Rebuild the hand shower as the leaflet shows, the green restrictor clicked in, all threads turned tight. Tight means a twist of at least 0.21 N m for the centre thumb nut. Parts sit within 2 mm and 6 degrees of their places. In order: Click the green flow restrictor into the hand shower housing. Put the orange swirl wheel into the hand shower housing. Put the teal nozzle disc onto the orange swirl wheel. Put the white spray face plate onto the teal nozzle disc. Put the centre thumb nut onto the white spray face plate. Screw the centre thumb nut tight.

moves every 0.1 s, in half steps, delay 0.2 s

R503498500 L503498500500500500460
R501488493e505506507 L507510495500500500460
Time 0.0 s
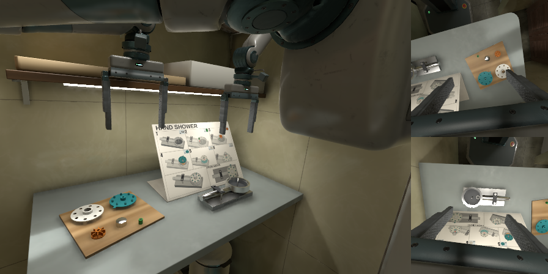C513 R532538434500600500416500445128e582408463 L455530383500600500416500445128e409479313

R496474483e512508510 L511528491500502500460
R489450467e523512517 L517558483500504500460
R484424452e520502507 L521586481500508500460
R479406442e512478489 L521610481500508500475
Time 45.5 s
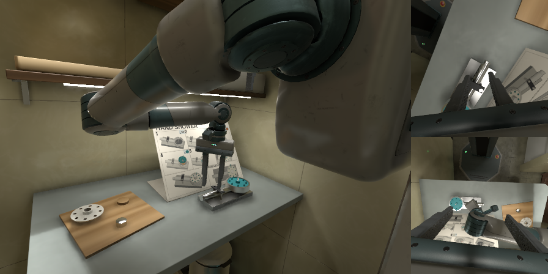C513 R519498402501600499416501446128e583403449 L509585414500600500403500523044e438520375

L377506450500478500500
L377506453500480500500
L376504454500480500500
L376504457499478502500
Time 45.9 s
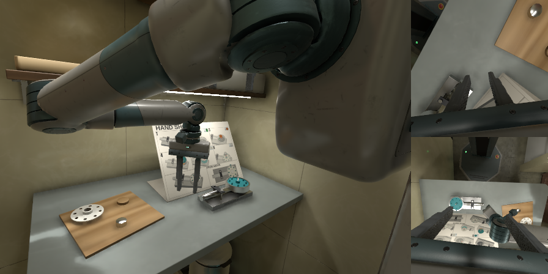C513 R519498402501600499416501446128e583403449 L487587405500600500400500510044e424516354

L376504457499478502500
L376506457499478502500
L375506458500478500500
L375504461500478500500e483466406
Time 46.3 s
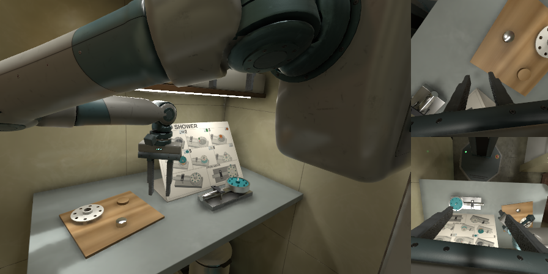C513 R519498401501600499416501446128e583403449 L465588398500600500400500497044e415511333

L375504461500478500500e487462417
L374504463500478503500
L375506464500478503500
L382504465500478503500
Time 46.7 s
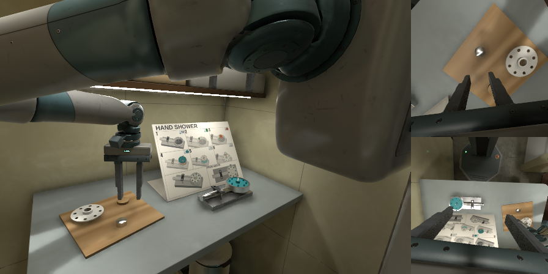C513 R519498401501600499416501446128e584403449 L443589391501600500401501484044e412505316

L394504470500480500500
L417502476500482500500
L442500485500486503500
L468500491500492503500
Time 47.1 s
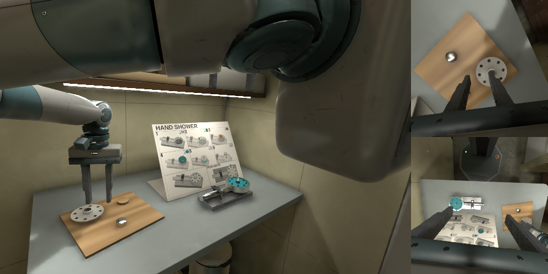C513 R519498401501600499416501446128e584403449 L423590385501600500404501471044e411501305

hold
L498498499
hold
hold
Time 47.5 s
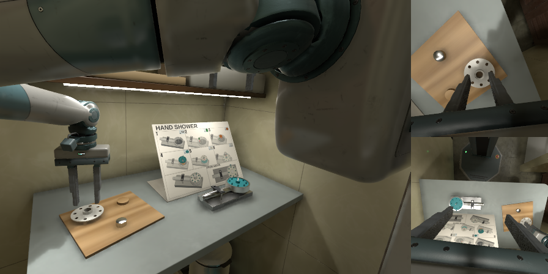C513 R519498402501600499416501446128e584403449 L417591384500600500406500467044e411500302

hold
hold
L504496501
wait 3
L501508498
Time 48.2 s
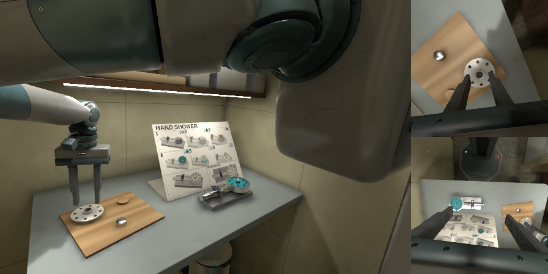C513 R519498402501600499416501446128e584403449 L417590384500600500406500467044e411500302

L501518498
L501528498
L503530500
L503528500
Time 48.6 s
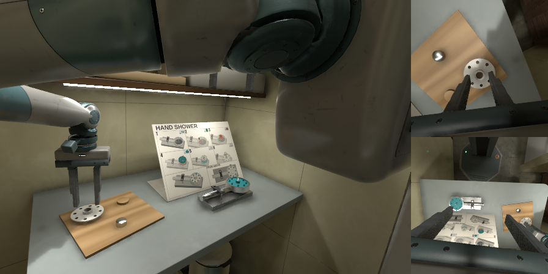C513 R519498402501600499416501446128e584403449 L417592384500600500406500467044e412501302

L503524500
L503514500
hold
hold
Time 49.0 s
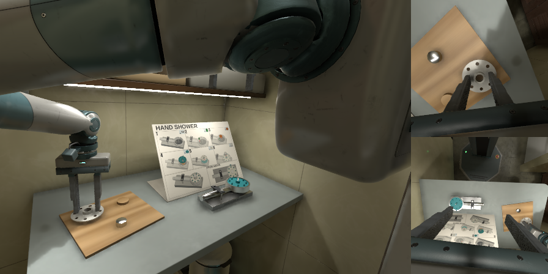C513 R519498402501600499416501446128e584403449 L417598384500600500406500467044e412503303

L501498498500500500460
L501498498500500500460
L501498498500500500460
hold
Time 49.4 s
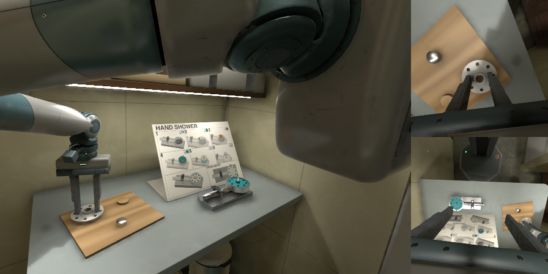C513 R519498402501600499416501446128e584403449 L417598384500600500406500467027e412504303

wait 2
L503486500
L507474501
L530464508500498500500
L559462514500496500500
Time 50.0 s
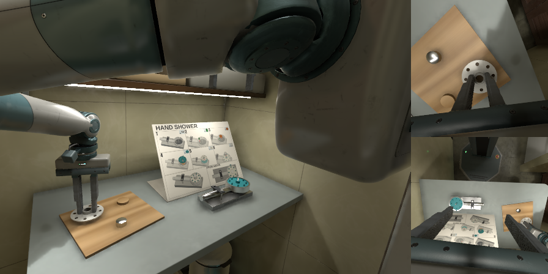C513 R519498402501600499416501446128e584403449 L417597384500600500406500467026e412503303

L592466521500494500500e498502533
L613472528500492500500e499510547
L627478530500492500500e502518559
L632484534500492500500e504526569
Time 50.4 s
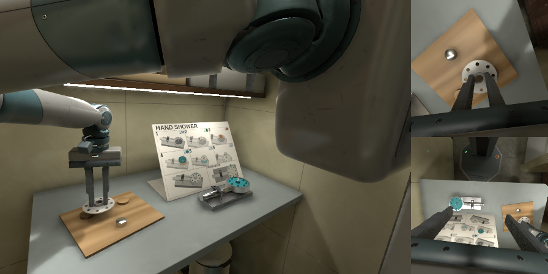C513 R519498401501600499416501446128e584403449 L427592386500600500407500464026e412503305

L632484534498492499500e508530580
L629484537498490499500e513532590
L629484540498490499500e517534599
L628482547500492500500
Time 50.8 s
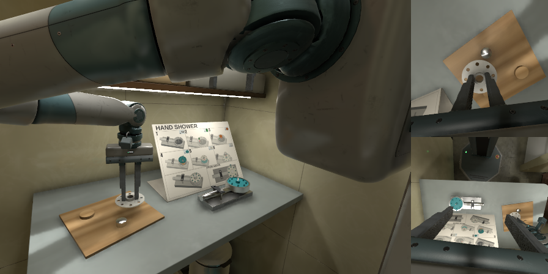C513 R519498402501600499416501446128e584403449 L449589392499600500408499460026e412506316

L627482551500492500500
L625482554500492500500
L622482557501490498500
L621480562501492498500
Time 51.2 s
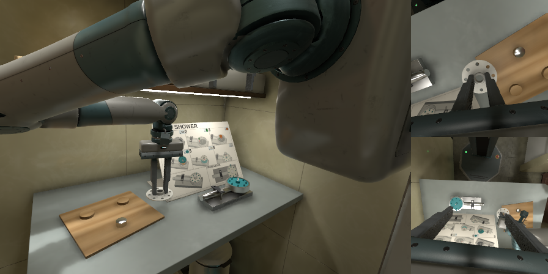C513 R519498402501600499416501446128e583403449 L471586401499600499411499455026e416512334

L620480563501492498500e562522624
L618480565500492500500e568514627
L618482565500490500500
L618482565500490500500
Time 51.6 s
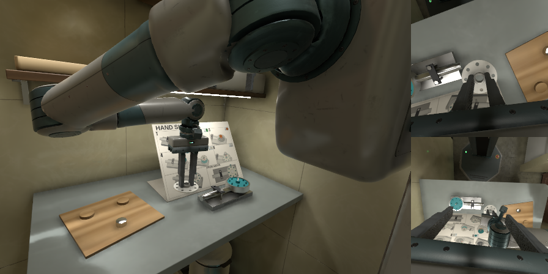C513 R519498402501600499416501446128e583403449 L491583411500600500413500450026e425518355

L618484565501492498500
L618486565503492500500
L618488565503492500500
L618492562503490500500
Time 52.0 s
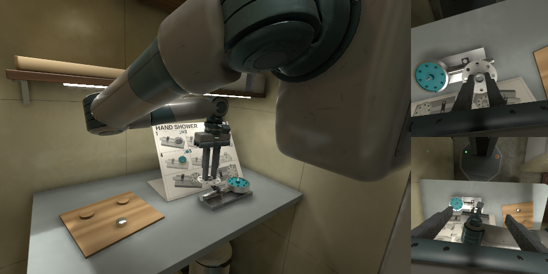C513 R519498402501600499416501446128e583403449 L511581423500600499416500445026e439520376

L611496558501490498500
L599502553501492498500e590504564
L574510540500492500500e569504546
L549516526
